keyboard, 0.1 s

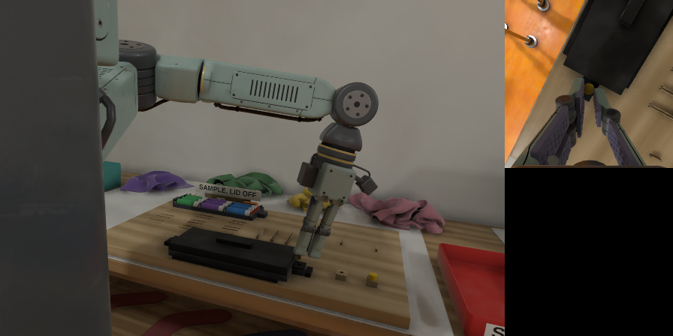R 107 242 554, -22 98 -3, -14 0 99, 11. Base. Camera 316, 1 20 98, 100 -5 0

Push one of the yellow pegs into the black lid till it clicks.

> f3 x5
